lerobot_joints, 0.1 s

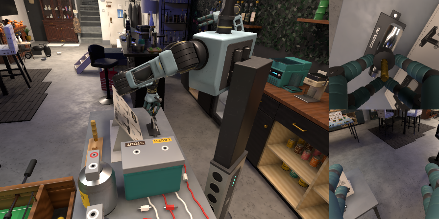R joints 11 57 49 118 95 -88 85, 434 -399 638, 83 44 -35, 45 -89 -7, 112, tips 19 -66 131, 19 66 131, -19 66 131, -19 -66 131. L joints 58 29 -90 97 59 -78 -27, 407 74 135, 0 0 -100, 13 99 0, 23, tips 19 19 131, 19 -20 131, -19 -7 127, -19 7 127. Torso joints 928. Base. Camera -353 790 735, 59 -65 -49, -72 -69 4
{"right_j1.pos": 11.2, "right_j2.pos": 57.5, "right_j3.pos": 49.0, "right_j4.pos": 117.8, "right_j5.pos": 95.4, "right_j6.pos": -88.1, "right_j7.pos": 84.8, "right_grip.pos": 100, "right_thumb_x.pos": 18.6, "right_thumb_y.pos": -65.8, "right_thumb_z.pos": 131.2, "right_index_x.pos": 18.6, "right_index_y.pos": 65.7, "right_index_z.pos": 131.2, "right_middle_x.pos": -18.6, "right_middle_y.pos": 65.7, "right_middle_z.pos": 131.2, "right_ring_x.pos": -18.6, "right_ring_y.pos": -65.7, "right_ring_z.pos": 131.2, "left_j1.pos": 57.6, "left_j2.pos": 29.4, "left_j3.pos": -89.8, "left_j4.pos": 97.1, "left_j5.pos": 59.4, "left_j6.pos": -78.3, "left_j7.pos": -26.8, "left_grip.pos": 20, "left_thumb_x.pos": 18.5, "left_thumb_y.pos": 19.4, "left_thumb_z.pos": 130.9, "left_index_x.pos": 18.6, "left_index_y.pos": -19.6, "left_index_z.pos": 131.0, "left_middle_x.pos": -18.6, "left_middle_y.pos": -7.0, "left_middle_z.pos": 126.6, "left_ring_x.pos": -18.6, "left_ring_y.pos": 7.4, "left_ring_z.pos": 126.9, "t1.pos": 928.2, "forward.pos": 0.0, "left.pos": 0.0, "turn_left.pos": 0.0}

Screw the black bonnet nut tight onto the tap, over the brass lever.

{"right_j1.pos": 11.2, "right_j2.pos": 57.5, "right_j3.pos": 49.1, "right_j4.pos": 117.8, "right_j5.pos": 95.5, "right_j6.pos": -88.1, "right_j7.pos": 84.8, "right_grip.pos": 100, "right_thumb_x.pos": 18.6, "right_thumb_y.pos": -65.8, "right_thumb_z.pos": 131.2, "right_index_x.pos": 18.6, "right_index_y.pos": 65.7, "right_index_z.pos": 131.2, "right_middle_x.pos": -18.6, "right_middle_y.pos": 65.7, "right_middle_z.pos": 131.2, "right_ring_x.pos": -18.6, "right_ring_y.pos": -65.7, "right_ring_z.pos": 131.2, "left_j1.pos": 62.3, "left_j2.pos": 27.6, "left_j3.pos": -95.7, "left_j4.pos": 97.1, "left_j5.pos": 62.4, "left_j6.pos": -75.4, "left_j7.pos": -60.8, "left_grip.pos": 7, "left_thumb_x.pos": 18.5, "left_thumb_y.pos": 10.3, "left_thumb_z.pos": 127.9, "left_index_x.pos": 18.6, "left_index_y.pos": -4.0, "left_index_z.pos": 125.6, "left_middle_x.pos": -18.6, "left_middle_y.pos": -5.3, "left_middle_z.pos": 126.4, "left_ring_x.pos": -18.6, "left_ring_y.pos": 6.4, "left_ring_z.pos": 126.8, "t1.pos": 928.0, "forward.pos": 0.0, "left.pos": -0.1, "turn_left.pos": 0.0}
